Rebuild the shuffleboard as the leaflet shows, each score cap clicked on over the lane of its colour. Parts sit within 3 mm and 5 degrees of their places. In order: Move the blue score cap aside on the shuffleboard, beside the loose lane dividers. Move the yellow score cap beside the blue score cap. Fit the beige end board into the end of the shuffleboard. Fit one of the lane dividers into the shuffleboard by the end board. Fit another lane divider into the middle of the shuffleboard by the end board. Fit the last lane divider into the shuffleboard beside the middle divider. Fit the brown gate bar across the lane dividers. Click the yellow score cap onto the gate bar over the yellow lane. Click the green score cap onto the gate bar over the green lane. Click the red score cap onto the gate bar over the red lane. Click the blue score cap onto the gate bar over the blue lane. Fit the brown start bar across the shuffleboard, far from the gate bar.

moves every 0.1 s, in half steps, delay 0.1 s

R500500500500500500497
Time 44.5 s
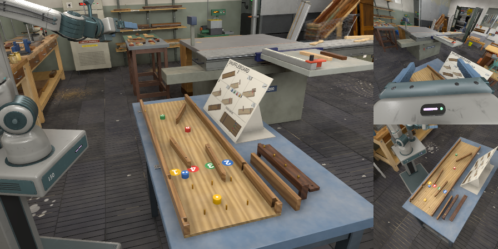C525 R441527529552517584584474453110e328495457

R509514496492500498500
R525534490479500493494
R548562481462500488500
R564584468448500485494
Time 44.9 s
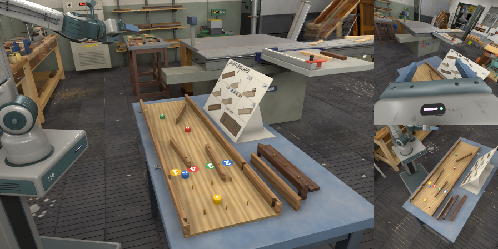C525 R444531527552523582583467456101e330495458

R573602456440496483500
R576608445436494484493
R574608436434490484500
R572604427434488486494
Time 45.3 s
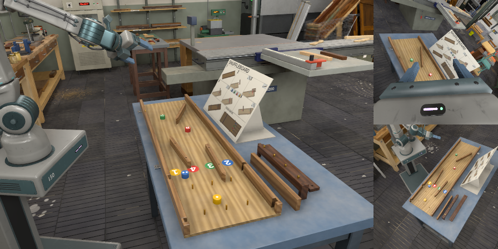C525 R459552518554549568579443478088e344492464

R567602420435484486500
R564602415435482488493
R561598412436478490500
R558594407438474491494
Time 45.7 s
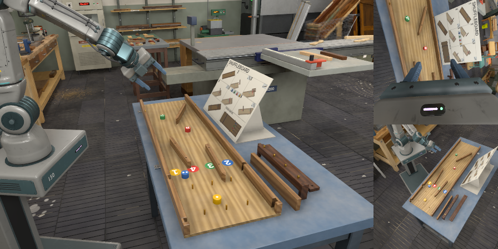C525 R472573502553571547574434517075e361492469

R553592402442472494500
R550592399441470496493
R548590399443466496500
R546588398445464499493
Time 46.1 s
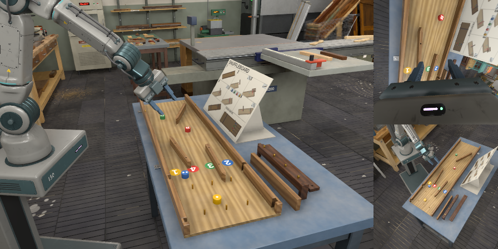C525 R483592482548584525563447557062e379495471

R543588395447462499500
R540586397449458500494
R535586400450456502500
R532584405453456505497
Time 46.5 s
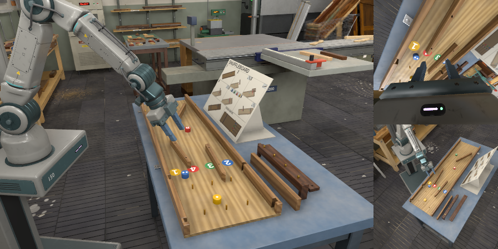C525 R492610461544589505542474587049e396501470

R524572419462462505500
R517556438472470503500
R510534461483480502500
hold
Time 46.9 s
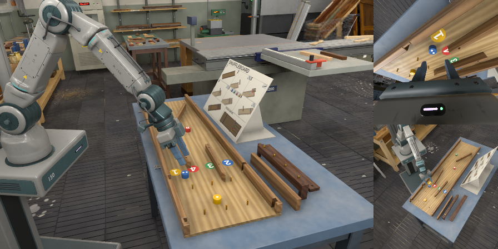C525 R497623445541591494518498598046e410510466

R501502496
hold
R500500500
hold
hold
